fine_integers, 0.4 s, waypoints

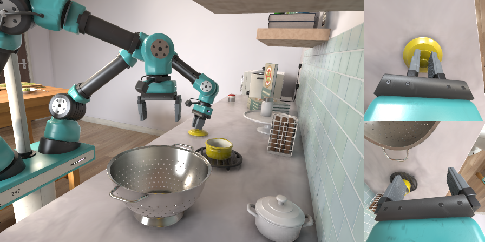R 655 -20 196, 8 -2 -100, -97 -24 -7, 94. L 624 424 42, -19 -24 -95, -77 64 -1, 21. Camera 971 -619 377, -37 89 -28, 92 39 5
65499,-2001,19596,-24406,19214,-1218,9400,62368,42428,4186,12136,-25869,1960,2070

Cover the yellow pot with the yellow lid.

65497,-2000,19596,-24405,19213,-1217,9400,62465,42130,5286,12135,-25871,1960,0
